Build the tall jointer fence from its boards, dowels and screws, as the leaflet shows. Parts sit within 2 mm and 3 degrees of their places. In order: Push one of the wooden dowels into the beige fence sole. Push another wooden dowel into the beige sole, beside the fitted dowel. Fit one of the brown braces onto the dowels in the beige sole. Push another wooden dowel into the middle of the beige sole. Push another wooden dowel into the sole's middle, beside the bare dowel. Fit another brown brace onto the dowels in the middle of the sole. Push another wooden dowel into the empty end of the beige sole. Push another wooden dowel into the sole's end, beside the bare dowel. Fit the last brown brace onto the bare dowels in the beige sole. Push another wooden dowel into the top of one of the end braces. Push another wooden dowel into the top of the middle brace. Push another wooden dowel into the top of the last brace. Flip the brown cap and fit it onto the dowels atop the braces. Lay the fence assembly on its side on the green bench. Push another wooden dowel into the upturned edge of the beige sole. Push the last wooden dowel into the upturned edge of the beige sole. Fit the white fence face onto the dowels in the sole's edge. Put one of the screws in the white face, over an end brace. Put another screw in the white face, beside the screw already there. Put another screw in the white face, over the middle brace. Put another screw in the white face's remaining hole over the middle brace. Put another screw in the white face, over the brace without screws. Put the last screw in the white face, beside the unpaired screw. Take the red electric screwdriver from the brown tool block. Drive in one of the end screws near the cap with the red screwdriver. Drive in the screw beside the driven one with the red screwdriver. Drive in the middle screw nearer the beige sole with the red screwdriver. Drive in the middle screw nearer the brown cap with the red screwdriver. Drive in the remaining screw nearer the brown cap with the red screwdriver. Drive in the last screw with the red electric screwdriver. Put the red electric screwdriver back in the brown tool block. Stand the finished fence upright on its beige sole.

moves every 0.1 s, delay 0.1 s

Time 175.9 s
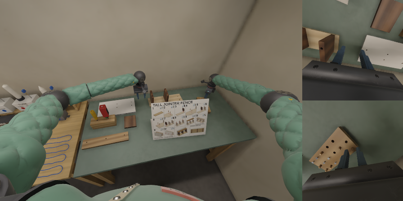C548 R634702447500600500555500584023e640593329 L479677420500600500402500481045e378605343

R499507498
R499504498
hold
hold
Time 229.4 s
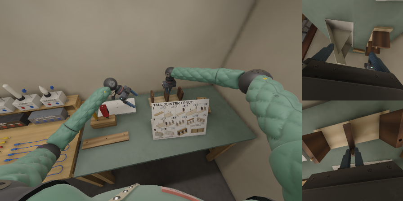C548 R538680439500600500598500519013e617579349 L472659395570571496506500600110e368651293

R501487498
R501485498
R501487498
R501492499
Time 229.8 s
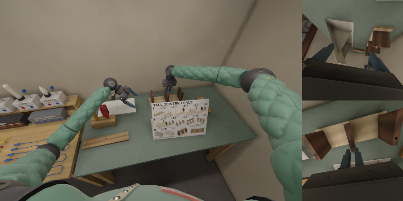C548 R538676439500600500598499519013e618577349 L472659395570571496506500600110e368651293

hold
hold
R500499498500500500487
hold
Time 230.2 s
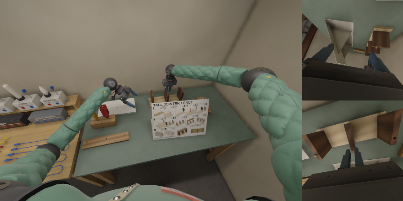C548 R538675439500600500598500519013e618577349 L472659395570571496506500600110e368651293

hold
hold
R501499499
R501505499
R501511499
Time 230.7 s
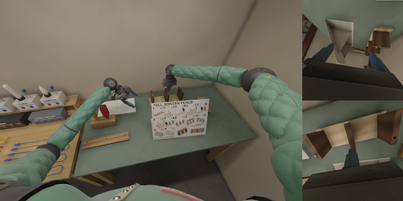C548 R538675439501600500598499519000e618577349 L472659395570571496506500600110e368651293

R501514499
R501517499
R501522499e486516502
R502524499e486514503
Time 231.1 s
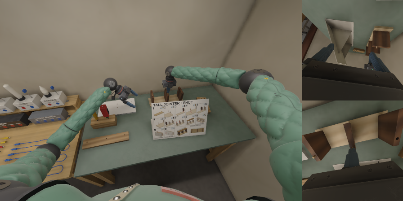C548 R538678440501600500598499519000e617579350 L472659396570571496506500600110e368651294

R502522499
hold
hold
hold
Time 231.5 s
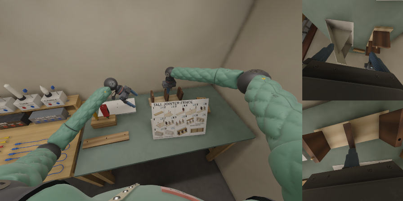C547 R538680441501600500598499519000e616580352 L472659397570571496505500600110e369651296

R502508499
R504498498500500500510
R513488495
R526479490501500500522
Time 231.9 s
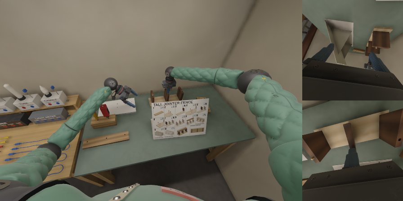C548 R538679440501600499598500519000e616579350 L472660397570571496505500600110e369651295

R543479483e533489485
R555489477e538494479
R563497476e539497476
R563499478e536499476
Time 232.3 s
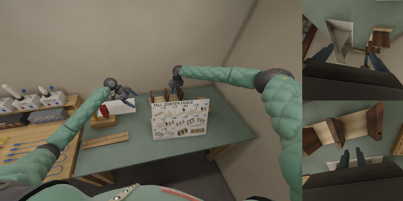C548 R554674433501600500598499519022e632574341 L472659394570571496506500600110e368651292

R563500480e535500474
R563500480e534500472
R562501479e532501471
R563503478e530500471
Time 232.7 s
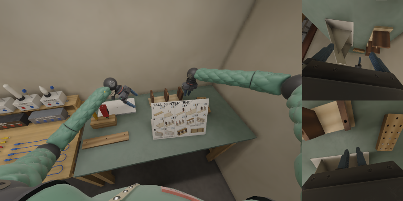C548 R580674425500600500598500519022e649572329 L471659395570571496506500600110e367651293

R561508477e525502474
R560514479e521506475
R555523481e515510480
R549532483
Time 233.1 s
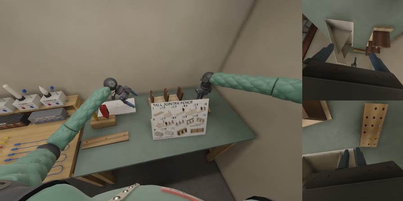C548 R609679416500600500598500519022e665572312 L471659395570571496506500600110e367651293

R537534486
R527533490
R513527495
R505522496
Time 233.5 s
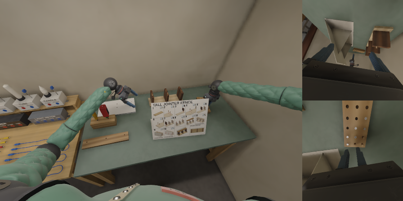C548 R623692411500600500598500519022e667576308 L471659396570571496506500600110e367651294

R500510498
R499503498e492504509
hold
hold
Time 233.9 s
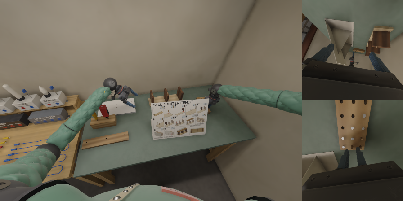C548 R624699410500600500598500519022e667579308 L471659395570571496506500600110e367651293

hold
hold
R498498499
hold
R498497499
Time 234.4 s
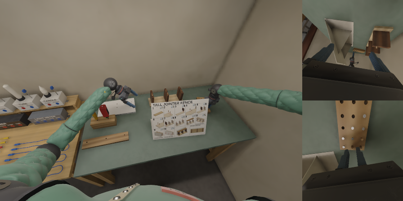C548 R624699410500600500598500519022e666579308 L471659395570571496506500600110e367651293

hold
hold
hold
R499506499
R499514500
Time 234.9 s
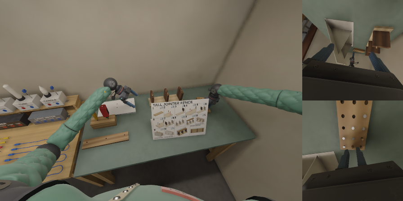C548 R624698411500600500598500519022e667579309 L471659395570571496506500600110e367651293

R499518499
R499514500
R499507499
hold
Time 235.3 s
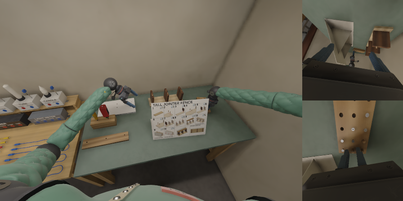C548 R624705411500600500598500519022e664583310 L471659395570571496506500600110e367651293

hold
R499498499500500500478
R499498499
hold
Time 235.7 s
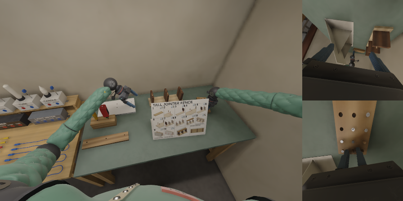C548 R624706411500600500598500519022e664583310 L471659395570571496506500600110e367651293

hold
hold
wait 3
R499490499
R499482499
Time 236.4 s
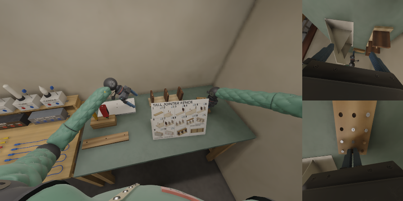C548 R624706411500600500598500519006e665583310 L471659395570571496506500600110e367651293

R499477499e500492502
R498478499e498493505
R494478503e496493507
R487480507
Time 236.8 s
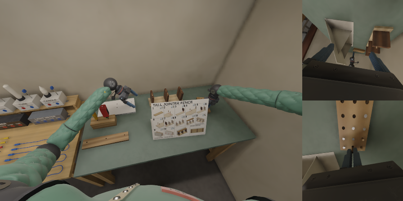C548 R624698411500600500598500519006e666579309 L471659395570571496506500600110e367651293

R476480515
R466478523
R457475528e471499534
R451473531e466497538
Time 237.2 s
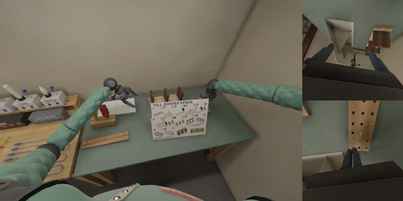C548 R615690417500600500598500519006e663577314 L471659396570571496506500600110e367651294

R448471534e462497539
R447471534e458500540
R448470534e456499539
R449471533e454498538
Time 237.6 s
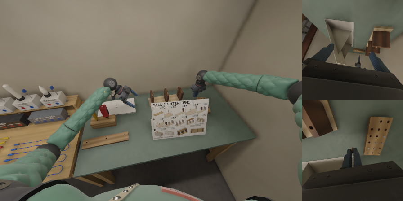C548 R592678433500600500598500519006e647573331 L471659395570571496506500600110e367651293

R454475530e455501534
R462481525e459502528
R476495516501500501500e468507521
R487507508
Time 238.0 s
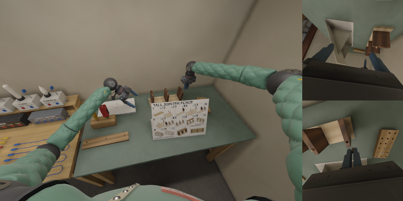C548 R576670444501600500598500519006e636572339 L472659395570571496506500600110e368651293

R496509501
hold
R501498499500500500500
hold
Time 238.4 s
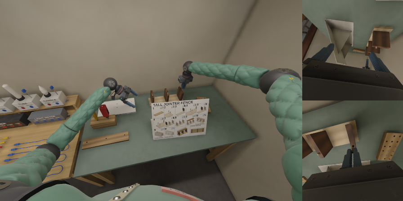C548 R572672446500600500598500519006e633573341 L472659395570571496506500600110e367651293

hold
hold
hold
hold
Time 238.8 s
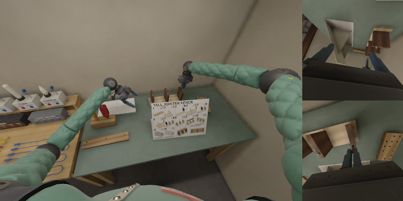C548 R572672446500600500598500519006e632573341 L472659395570571496506500600110e367651293

hold
hold
R502499498
R503499498
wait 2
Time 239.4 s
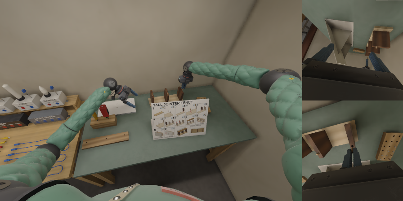C548 R573672446500600500598500519006e633573341 L472659395570571496506500600110e367651293

R500498499
hold
R500503498
R500508498
R500510498
R500508499
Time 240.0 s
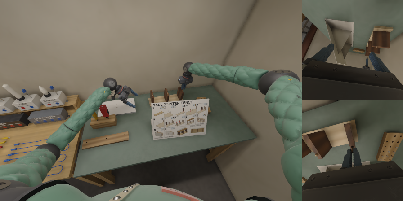C548 R573675446500600500598500519006e632575341 L472659395570571496506500600110e367651293

R500508498
R500507498
R500504499
R501501499
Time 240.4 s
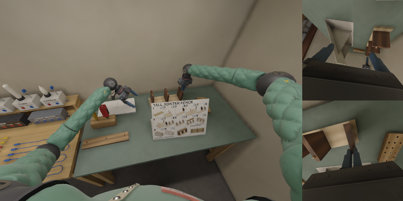C548 R572678446500600500598500519006e631577341 L472659395570571496506500600110e367651293

hold
hold
R501503499
R501505499500500499510
R501505499500500499507
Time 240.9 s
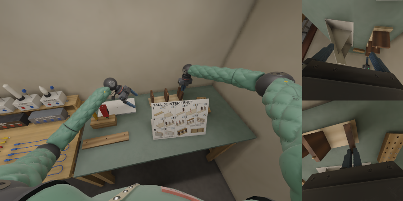C548 R573679446500600500598500519006e631577342 L472659395570571496506500600110e368651293

R501504499500500500500
hold
hold
hold
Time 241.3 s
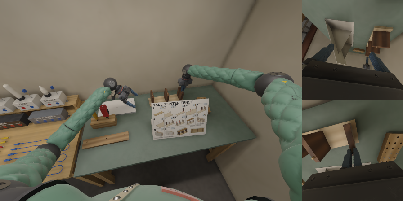C548 R573679446500600500598500519006e631578342 L472659396570571496506500600110e368651294

hold
hold
R500495497
R500491497
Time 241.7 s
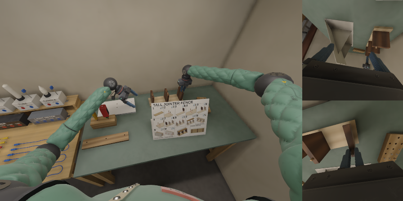C548 R572680446500600500598500519013e630578341 L472659395570571496506500600110e367651292

R501487498
R501485499e492496506
R501487499
R500492499
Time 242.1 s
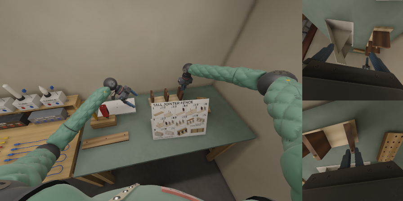C548 R573676446500600500598500519013e632576341 L472659395570571496506500600110e367651293

hold
hold
R500498498500500500487
hold
hold
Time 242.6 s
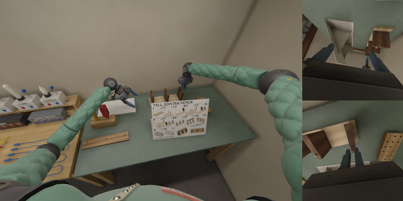C548 R572675445500600500598500519005e632574341 L472659395570571496506500600110e367651293

hold
R501501499
R501506499
R500509499
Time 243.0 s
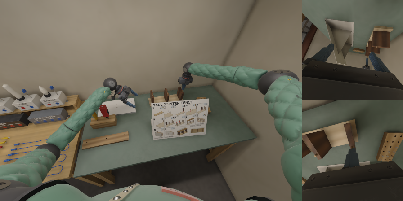C548 R573676446500600500598500519000e632575341 L472659395570571496506500600110e367651293

R500511498
R500513498
R500517498
R500520498
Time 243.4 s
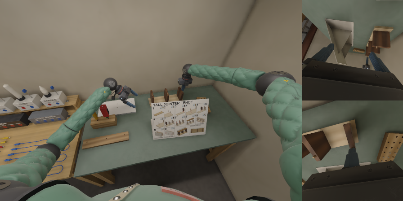C548 R573678447500600500598500519000e631577343 L472659396570571496506500600110e368651294

R500522498
R501522498
hold
hold
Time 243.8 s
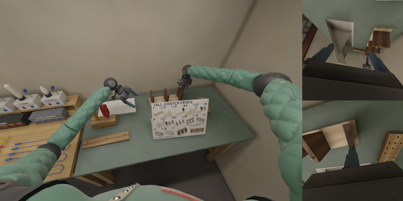C547 R573680448500600500598500519000e630579344 L472659397570571496506500600110e368651295

hold
hold
R500509498 L496493497501500503500
R500499498e496500502 L490487493503501507500
R500483498502500500500e501490502 L483480488505501511500
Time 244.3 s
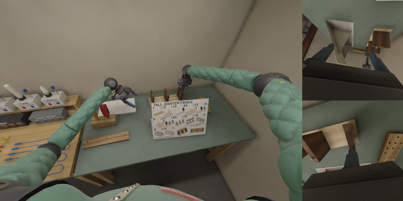C548 R573680447500600499598500519000e630578344 L470658396568573497506499600110e366649295

R500465498504500500500 L478474482507501514500
R500447498507500500500 L471466477509501517500
R501439498510500500500 L465460473510502520500
R501439499511500499500e514474493 L462458473510502522500
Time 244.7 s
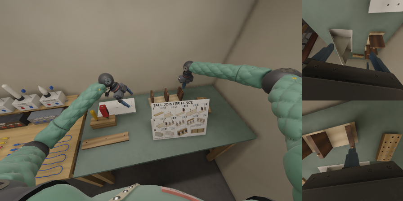C548 R572665445500600506598498519000e638568337 L460647387551586504508490599110e352637292

R501444502511500499500e509475497 L461458475510502524500
R500454503509500500500e506481497 L463460478509502523500
R501464503507500500500e504488498 L466464481509502521500e481468508
R501471502506500500500 L470466483508502518500e481466507
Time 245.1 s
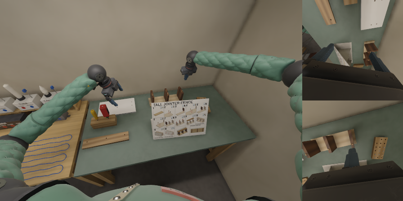C548 R573646448502598520598495519000e644560336 L446633379525596515515481597110e342625295

R501481499504500500500 L476474484506501515500e479464507
R501487498502500500500 L483478489504501511500e485468507
L489485492503501507500
L495493495
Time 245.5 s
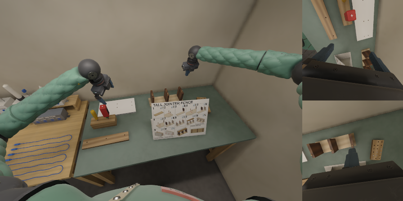C548 R573637448502597526598493518000e647555334 L435621373504597525522475594110e333609295

L499497497500500501500
hold
L501499499
B499500501
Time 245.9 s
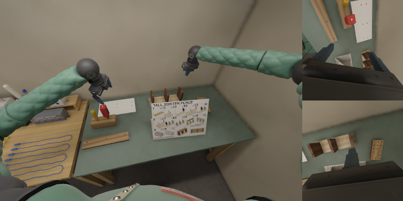C548 R573637448502597526598493519000e647555334 L434620372501597526523475594110e332608295

B491499510
B477497526
B462494542
B451491554
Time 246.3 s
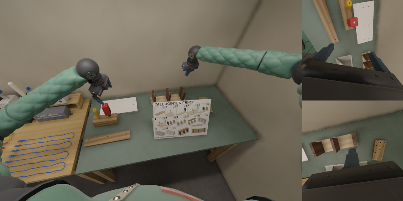C548 R572638446501597525598494519000e646555330 L433620370501597525523475594110e330607292

B445489561
B448490559
B457493547
B474497529
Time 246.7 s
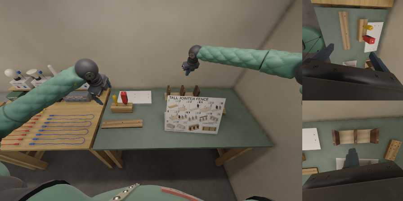C548 R573635446502596526598493519000e649555333 L434619370501596526523474594110e332607295

hold
hold
hold
R498496496
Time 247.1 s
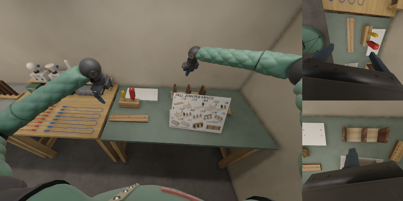C547 R574638451502597525598493518000e645557337 L434620375501597525523475594110e333609299

hold
hold
hold
hold
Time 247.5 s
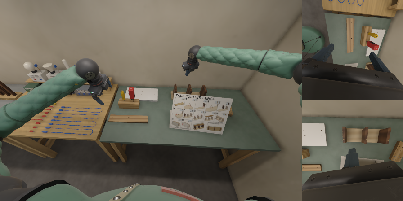C548 R573636446502597526598493519000e648555332 L434619371501597526523475594110e331607293

hold
hold
L501507502499499500500
L500515501498499500496
